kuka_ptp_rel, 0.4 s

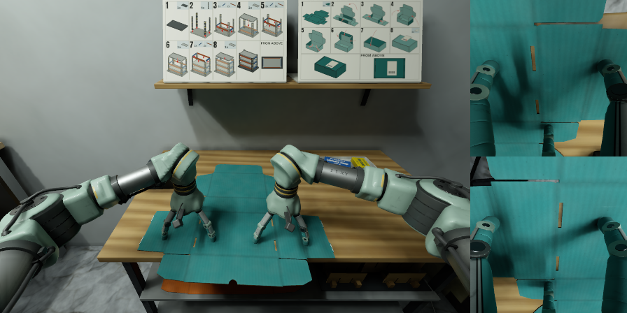R joints 84 30 -87 94 -131 110 151, 523 -135 15, 0 0 -100, 54 84 0, 142, tips 0 -82 146, 71 42 146, -72 42 146. L joints 77 28 -75 91 -144 122 136, 536 134 15, 1 0 -100, -45 89 0, 142, tips 0 82 147, 71 -42 146, -72 -41 146. Torso joints 281. Base. Head 0 31. Camera 115 0 520, 86 0 -52, 0 -100 0

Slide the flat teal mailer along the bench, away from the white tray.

R: PTP_REL {A1 -0.63, A2 2.04, A3 0.23, A4 7.38, A5 -0.66, A6 0.81, A7 3.31}
L: PTP_REL {A1 -1.84, A2 2.64, A3 0.81, A4 9.71, A5 -1.30, A6 2.46, A7 7.38}
L: SET_index({index_x -0.2, index_y 1.1, index_z 0.8})
